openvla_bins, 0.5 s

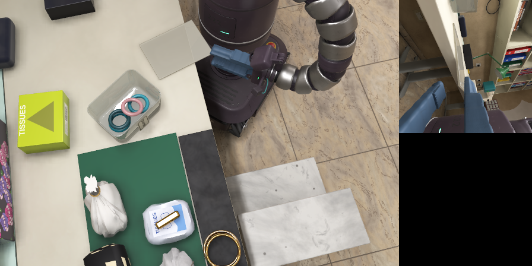R 51 -263 1310, -92 -37 16, -2 -35 -94, 45. Camera 1876, -1 -35 -94

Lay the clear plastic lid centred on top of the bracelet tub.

109 122 137 128 128 128 49
